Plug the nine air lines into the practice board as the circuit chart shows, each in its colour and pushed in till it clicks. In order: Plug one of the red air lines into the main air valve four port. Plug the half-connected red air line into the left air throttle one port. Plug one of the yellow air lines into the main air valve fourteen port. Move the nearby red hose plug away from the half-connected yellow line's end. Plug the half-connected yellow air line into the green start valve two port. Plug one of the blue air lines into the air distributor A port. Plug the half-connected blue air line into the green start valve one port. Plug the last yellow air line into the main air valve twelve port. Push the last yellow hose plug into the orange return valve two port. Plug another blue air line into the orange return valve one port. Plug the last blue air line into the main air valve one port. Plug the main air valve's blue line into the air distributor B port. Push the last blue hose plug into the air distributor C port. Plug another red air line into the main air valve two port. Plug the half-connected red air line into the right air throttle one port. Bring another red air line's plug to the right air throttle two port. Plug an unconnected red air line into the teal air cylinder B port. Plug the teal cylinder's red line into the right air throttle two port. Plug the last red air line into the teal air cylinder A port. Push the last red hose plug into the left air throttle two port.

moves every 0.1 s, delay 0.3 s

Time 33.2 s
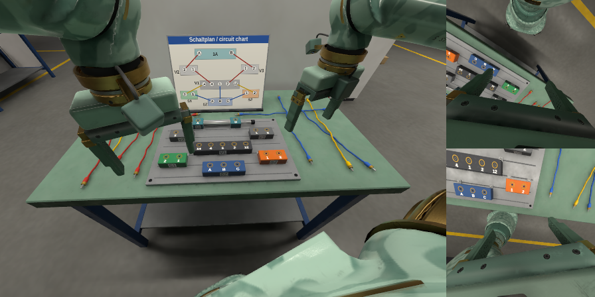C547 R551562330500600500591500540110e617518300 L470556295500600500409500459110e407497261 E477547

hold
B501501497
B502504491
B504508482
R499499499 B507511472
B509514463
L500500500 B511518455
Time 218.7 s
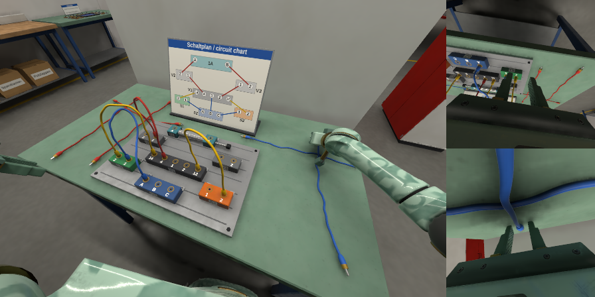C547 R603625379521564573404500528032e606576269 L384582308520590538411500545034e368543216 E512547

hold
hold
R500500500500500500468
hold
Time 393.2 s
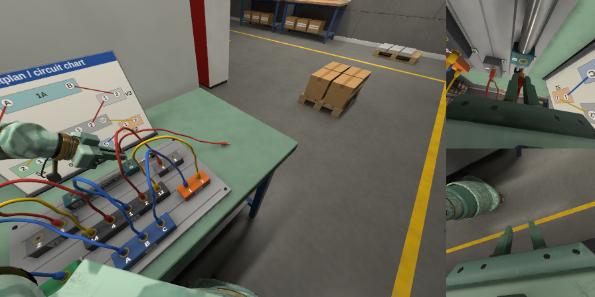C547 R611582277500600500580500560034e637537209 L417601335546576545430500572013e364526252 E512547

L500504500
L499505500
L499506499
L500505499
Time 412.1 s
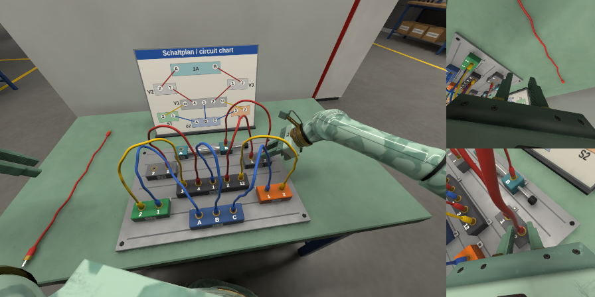C547 R534609346440577522536501593027e609558275 L385581307530591530430499572034e373503225 E512547

R519475492e515484490
R515467496e511482493
R508457502e505479499
R503451504e501477503
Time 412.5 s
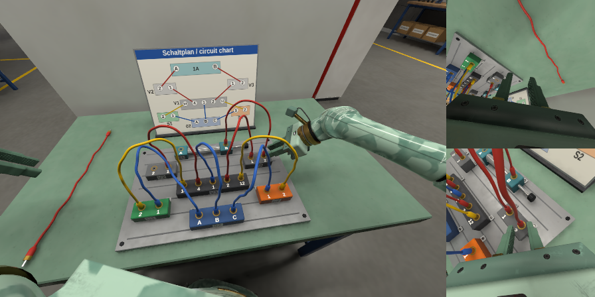C547 R540603344440577523536501593027e615553271 L385581307530591530430499572034e373503225 E512547

R502450503500500500500e500475503
R508455496500501499507e506475495
R518464482499502498500
R525481470499503497500
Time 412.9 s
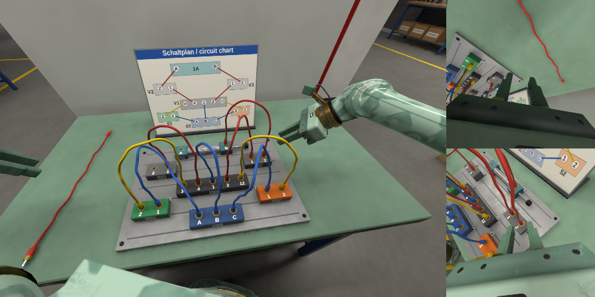C547 R544584345440577523536501593027e617543271 L385581307530591530430499572034e373503225 E512547

R528500463498504496500
R529512460497505495500
R529517459497505495500
R529519459497504495500
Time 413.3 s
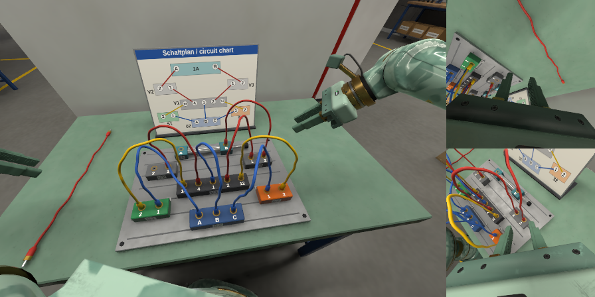C547 R552571336444579525540500592034e625536261 L385581307530591530430499572034e373503225 E512547

R529519458497504495500
R529518459497504495500
R529517459497504496500
R532514459497502496500
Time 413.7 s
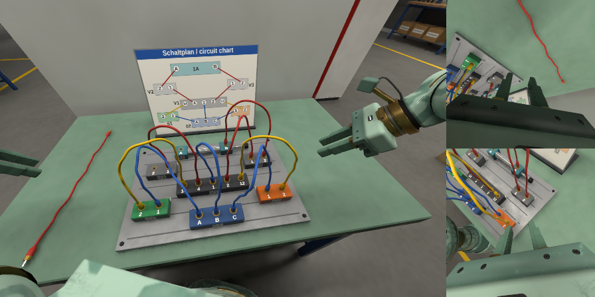C547 R565578318452584526547500588034e634538242 L385581307530591530430499572034e373503225 E512547

R535510461497500496500
R537505463498497497500
R538500465498495497500
R540496467498493498500
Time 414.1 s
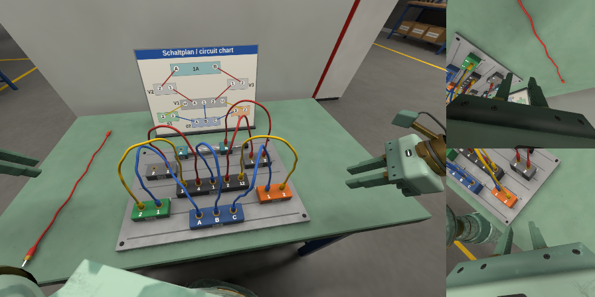C547 R579584300459588525551499586034e638538221 L385581307530591530430499572034e373503225 E512547

R542493469499492498500
R538493473499492498500
R530494479499493499500e496501482
R520497486499495499500e498504490
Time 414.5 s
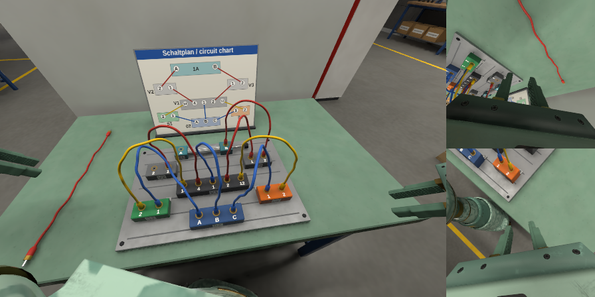C547 R597583286460590520544499590034e636537202 L385581307530591530430499572034e373503225 E512547

R509499494e499502496
hold
hold
hold
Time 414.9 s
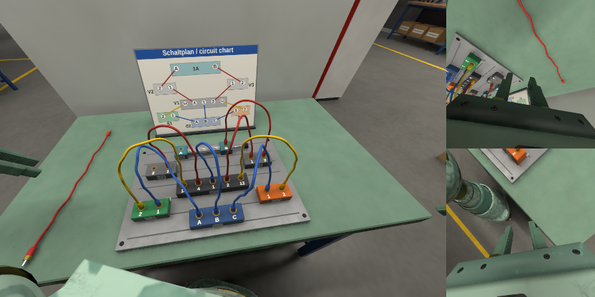C547 R608581278460590516536499593034e634537197 L385581307530591530430499572034e373503225 E512547

L499500501501501501500
L496502506503505503500
L491505516506512507500
L484508528510519513500
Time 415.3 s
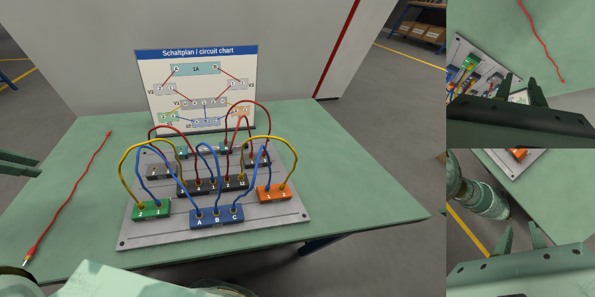C547 R608581278461591515536500593034e635537197 L385581308530591530431499572034e373503225 E512547

L480511540514527519500
L478513550517533524500e487525530
L478515558519538528500e487532534
L479516565520541531500e489536539
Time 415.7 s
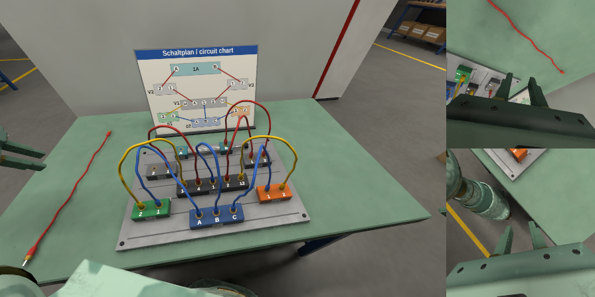C547 R608581278461591515536500593034e635537197 L378584320522591536457476587034e369508233 E512547

L482517568520542534500e493538542
L487518567519542537500e498539542
L492519564517540538500
L497519559515536537500
